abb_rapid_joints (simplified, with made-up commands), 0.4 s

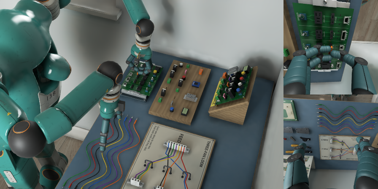R joints 93 66 -65 113 103 -95 -22, 401 -179 261, 0 0 -100, 0 100 0, 126, tips 0 -75 146, 12 74 147, -12 74 147. L joints 92 84 -112 112 94 -57 36, 366 370 50, -7 1 -100, -99 8 7, 0, tips 0 8 129, 12 -8 131, -12 -3 128. Torso joints 486. Base. Camera 691 -1154 1357, -14 72 -68, 97 24 5
T_ROB_R: MoveAbsJ [93.4,66.1,-65.5,112.9,103.4,-95.2,-21.6], v10, fine, tool0;
T_ROB_R: g_MoveTo 126.1;
T_ROB_R: Set_thumb [0.0,-74.9,145.6];
T_ROB_R: Set_index [11.5,73.6,146.7];
T_ROB_R: Set_middle [-11.5,73.6,146.7];
T_ROB_L: MoveAbsJ [92.1,84.2,-112.1,111.7,94.2,-57.1,36.5], v10, fine, tool0;
T_ROB_L: g_MoveTo 0.0;
T_ROB_L: Set_thumb [0.0,7.5,129.1];
T_ROB_L: Set_index [11.5,-7.6,130.7];
T_ROB_L: Set_middle [-11.5,-2.7,128.4];
Set_torso [486.1];
Set_base [0.0,0.0,0.0];

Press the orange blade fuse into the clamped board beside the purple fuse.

T_ROB_L: MoveAbsJ [91.1,86.1,-111.8,113.4,92.0,-54.5,49.0], v20, fine, tool0;
T_ROB_L: Set_thumb [0.0,1.8,125.1];
T_ROB_L: Set_index [11.5,-1.9,127.4];
T_ROB_L: Set_middle [-11.5,-1.9,127.8];
Set_base [0.2,0.0,0.0];
